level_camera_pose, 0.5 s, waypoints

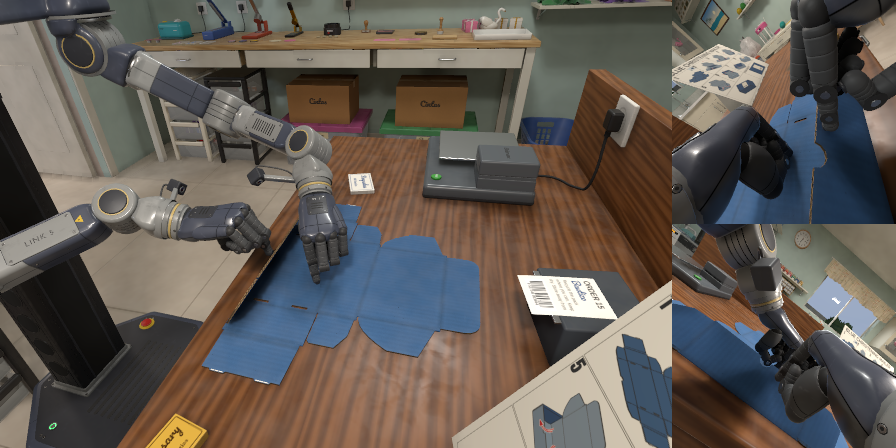R -138 393 535, 61 79 -3, 79 -62 -6, 0, tips 21 44 81, 17 49 125, 6 43 74, -10 40 66, -22 39 59. L -52 435 514, 5 96 -29, -14 29 95, 0, tips 21 -44 80, 17 -50 125, 6 -44 74, -10 -40 66, -22 -39 59. Base. Camera 448, -2 54 84, 100 4 0
R465598384561579497579438494000t500500500i500500500m500500500r500500500l500500500 L487609378505596471486529595000t500500500i500500500m500500500r500500500l500500500 B500500500

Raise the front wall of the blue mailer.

R472607381551586497586449494000i498507502m500501501 L485615378503597474487526596000i497488502
